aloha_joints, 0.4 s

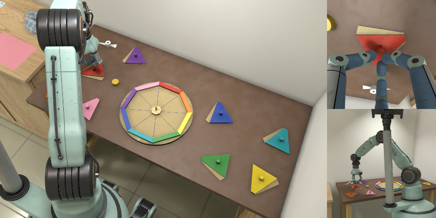R joints -33 30 91 -7 50 -42, 431 295 55, 0 0 -100, 19 98 0, 8, tips 0 -18 143, 8 5 141, -8 5 141. Torso joints 187. Base. Camera -188 -351 1025, 48 24 -84, 45 -89 0
[-0.581, 0.522, 1.590, -0.129, 0.876, -0.726, 0.06, 0.000, -0.018, 0.143, 0.008, 0.005, 0.141, -0.008, 0.005, 0.141, 0.187, 0.000, 0.000, 0.000]

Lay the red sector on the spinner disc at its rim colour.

[-0.578, 0.525, 1.594, -0.129, 0.868, -0.728, 0.18, 0.000, -0.022, 0.146, 0.018, 0.011, 0.147, -0.018, 0.011, 0.147, 0.187, 0.000, 0.000, 0.000]
